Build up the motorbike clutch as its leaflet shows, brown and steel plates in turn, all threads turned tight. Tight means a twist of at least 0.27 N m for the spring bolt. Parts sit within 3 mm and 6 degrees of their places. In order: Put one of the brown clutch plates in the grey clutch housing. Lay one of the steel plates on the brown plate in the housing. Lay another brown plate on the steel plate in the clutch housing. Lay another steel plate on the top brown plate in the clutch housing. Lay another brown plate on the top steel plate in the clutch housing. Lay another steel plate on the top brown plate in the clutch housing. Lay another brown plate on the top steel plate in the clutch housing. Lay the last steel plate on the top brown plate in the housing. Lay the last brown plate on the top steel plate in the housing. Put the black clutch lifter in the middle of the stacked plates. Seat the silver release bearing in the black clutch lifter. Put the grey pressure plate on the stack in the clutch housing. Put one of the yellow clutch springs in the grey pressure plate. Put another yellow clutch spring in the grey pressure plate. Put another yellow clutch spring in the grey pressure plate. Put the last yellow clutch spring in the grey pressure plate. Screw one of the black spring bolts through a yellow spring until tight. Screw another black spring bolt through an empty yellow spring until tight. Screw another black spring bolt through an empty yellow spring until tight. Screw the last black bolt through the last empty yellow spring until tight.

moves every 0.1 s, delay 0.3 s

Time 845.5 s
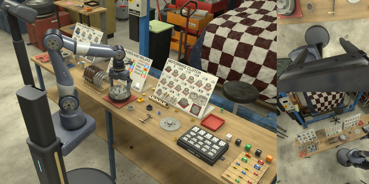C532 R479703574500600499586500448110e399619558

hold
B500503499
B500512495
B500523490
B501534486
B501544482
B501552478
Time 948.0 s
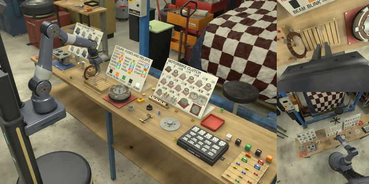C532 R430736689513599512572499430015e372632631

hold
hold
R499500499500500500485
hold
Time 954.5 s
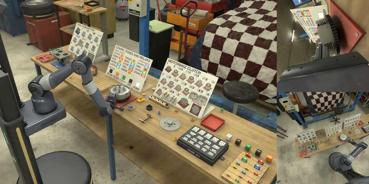C532 R467753636524508597498600492002e423669587

hold
R499499501
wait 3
R499500500500500500510
R499500500500500500507
hold
hold
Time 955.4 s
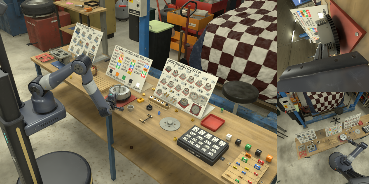C532 R467753636524508597498600492002e423669587

R498501496
R496501487
R494495482499500500504
R493482485
R490474498496500497500
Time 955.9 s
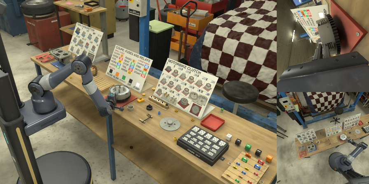C532 R467752636524507597498600493006e423669587

R483479516490500493500
R477487528487500491503
R475492531486500490500
R474495530485499489500
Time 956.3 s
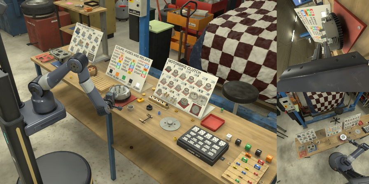C532 R464746631525510596500599490010e418662585

R474495530485499490500
R474495530485498491500
R474495530485496491500
R473495530485495492500
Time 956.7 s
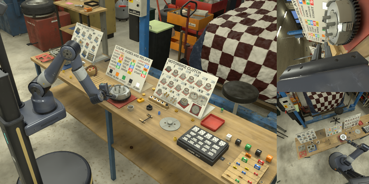C532 R454742644527526593515594469013e407648595

R473495529484495492500
R473495529484494492500
R473495529485494493500
R474495528485494493500
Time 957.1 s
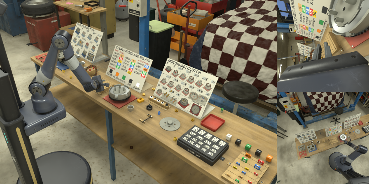C532 R442740658527543586530582450013e392637607

R474495528485494493500
R474495528485494493500
R473495528485493494500
R476495525486494494500
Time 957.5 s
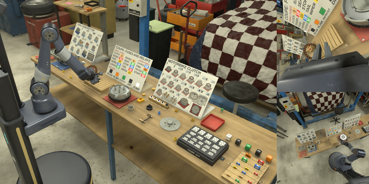C532 R431738670526559576544563436013e375629614

R480496521488495494500
R483496518490496495500
R484496517491496496500
R485496516491496497500
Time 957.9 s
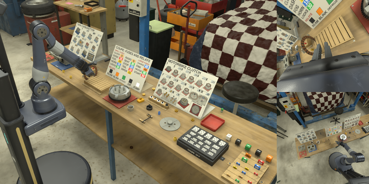C532 R419736683527573563556542428013e361626615

R487497515492497497500
R487497515492497496500
R484497516490496496500
R481495520488495495500
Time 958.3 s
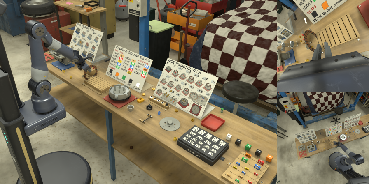C532 R412734691529579554563527427013e356626616

R482497522488496494500
R487502521490497494500
R492505516493497496500
R497503508
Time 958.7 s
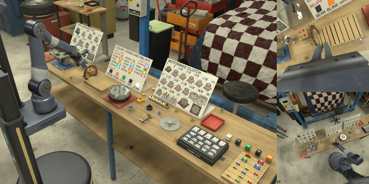C532 R405733699531584543569511428013e355626618

hold
R500499498500500500500
hold
hold
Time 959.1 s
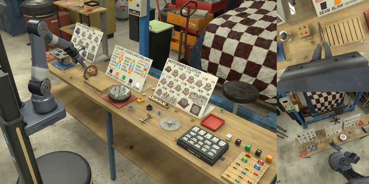C532 R401734706535587535572499430013e355627625

hold
R501500499
hold
R501500499
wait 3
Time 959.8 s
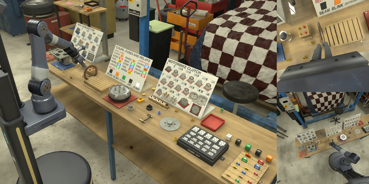C532 R401734706535587535572499430013e355627625

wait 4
R503504502
R506509505
R507511506
R505510504
R503506501
R501501500500500500500
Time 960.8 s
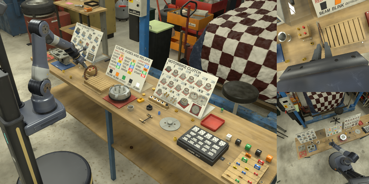C532 R403736707535587535572499430013e357628628

hold
R500499499500500500487
hold
hold
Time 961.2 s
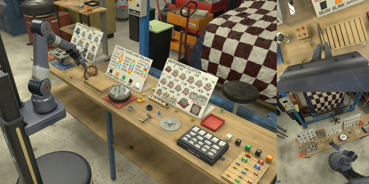C532 R404739708535587535572499430013e358629631

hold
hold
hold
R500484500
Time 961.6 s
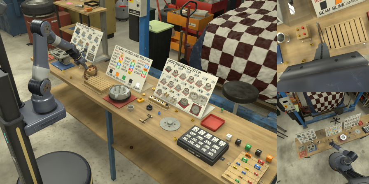C532 R404739708535587535572499430003e358629631

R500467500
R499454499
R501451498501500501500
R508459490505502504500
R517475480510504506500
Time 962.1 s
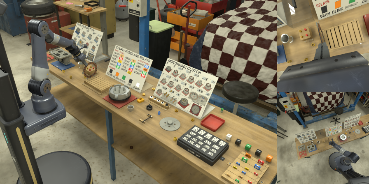C532 R404729708535587535572499430003e356628626

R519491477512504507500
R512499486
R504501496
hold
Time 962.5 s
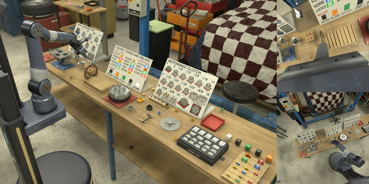C532 R409714703531585543569511428000e352625614

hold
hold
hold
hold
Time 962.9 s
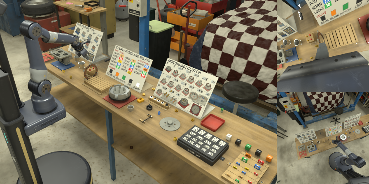C532 R410715701530584545568515428000e351625611

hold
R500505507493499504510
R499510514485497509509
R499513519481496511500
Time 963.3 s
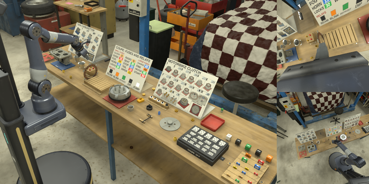C532 R410715701530584545568515428000e351625612

R499514519480496512505
R499515519480497512500
R499515518480497511500
R498518512485497508500
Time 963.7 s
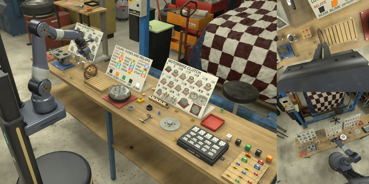C532 R410718706519594529569508428008e358627623

R499520506492498505500
R500512502497500503500
R500503500
R500500498500500500500
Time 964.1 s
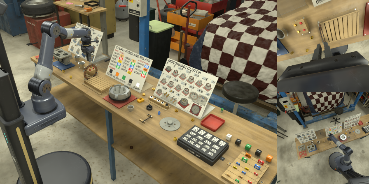C532 R409727714502600500572499430013e368636643

R500499498
hold
hold
hold
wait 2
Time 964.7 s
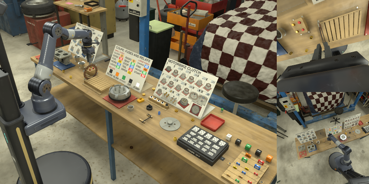C532 R410729714500600499572499430013e370638647

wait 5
R500505498
R501512497501500500500
R501514498
R500511498
R500506499
hold
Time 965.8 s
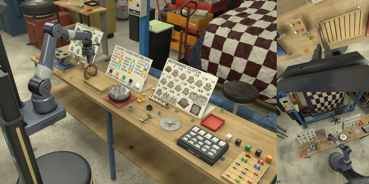C532 R410732714500600499572499430013e371638647

hold
R500499499500500500487
hold
hold
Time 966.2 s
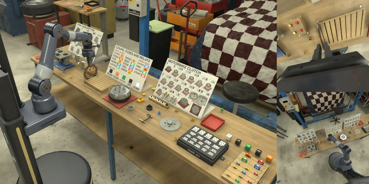C532 R410735714500600499572499430013e371639648

hold
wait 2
R500489499
R500478499
R500472498
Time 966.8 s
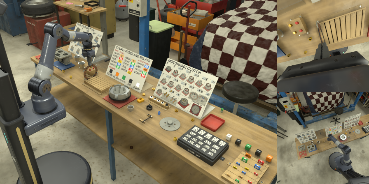C532 R410735714500600499572499430003e371639648

R499470498
R500461498
R502456496502501500500
R508469487508504502500
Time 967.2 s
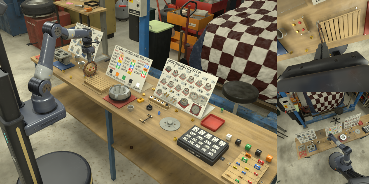C532 R410726714500600499572499430003e370637645

R515487477513507504500
R519500472515509504500
R520508471516509504500
R520512471516509504500
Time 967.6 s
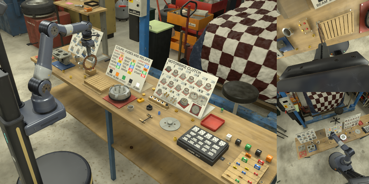C532 R412711710498600508569507428003e368634638

R521512470516509504500
R520511471515509504500
R520512472515509504500
R521512471516509504500
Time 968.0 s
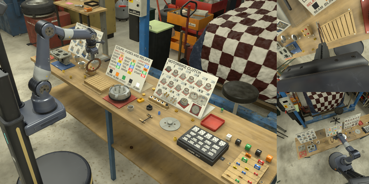C532 R421715698494595532557529423003e367629625

R521511471516509504500
R521511471515509504500
R521511471515509504500
R521510471516509504500
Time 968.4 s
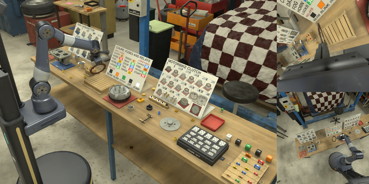C532 R430721685494583555544552426003e369628618

R522510471516509504500
R522511470516509504500
R521511470516509504500
R521510470516509505500
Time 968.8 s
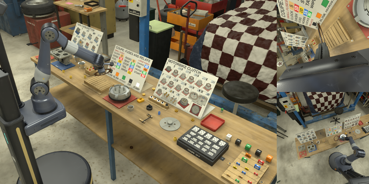C532 R439726672498567574530571436003e377630614

R522510470516509505500
R522510469516509504500
R522510469516509504500
R522510469516509504500
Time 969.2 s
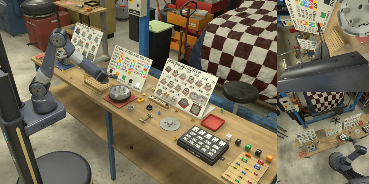C532 R448730661504550587518585450003e390636608

R522511469516509504500
R522514469516509504500
R520519471514508504500
R513525480510505503500
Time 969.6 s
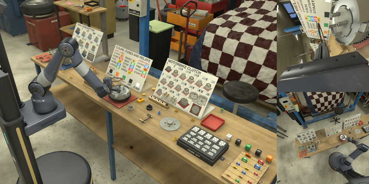C532 R459735645516525596505596474003e405646598

R506526491505503501500
R502516498
R499505500
hold
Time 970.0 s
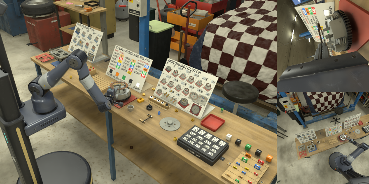C532 R466745635524508597499600492003e418660588

R499499500
hold
hold
R499499501501500500500
hold
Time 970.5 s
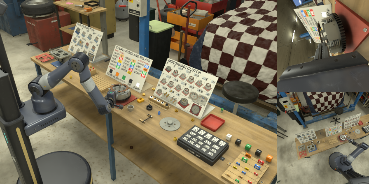C532 R467747635525508596499600492003e420664587

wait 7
R499500501
R499503501
R499505500
R499505500500501500500
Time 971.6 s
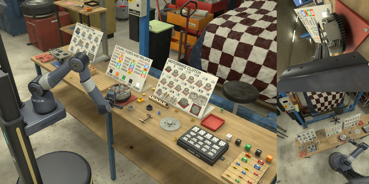C532 R467747635525508597499600493003e420664587

R500504500
R499505500
R499505500
R499505500
